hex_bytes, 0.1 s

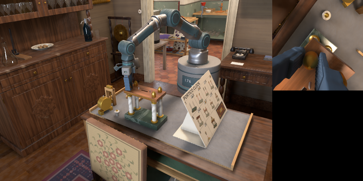R -73 559 1149, 0 100 0, 22 0 97, 24. Base. Camera 796, -3 45 89, 100 6 0

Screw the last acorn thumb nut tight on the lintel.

7E17FB8018007FDAA8DBA800800800
